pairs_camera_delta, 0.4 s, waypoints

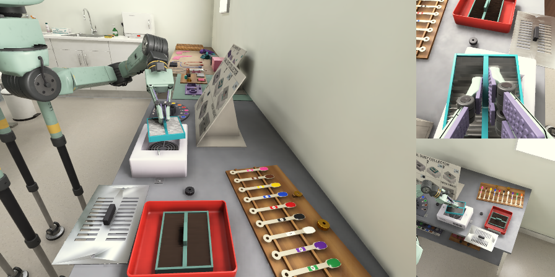R -135 -70 635, 17 96 -22, -95 11 -28, 7. Base. Camera 415, 5 -87 -50

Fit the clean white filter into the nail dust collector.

position x=-11 y=+15 z=+14 rotation rx=-0.3 ry=+9.8 rz=+5.9 grip=-7 | base forward=+0 left=+0 turn_left=+0.0
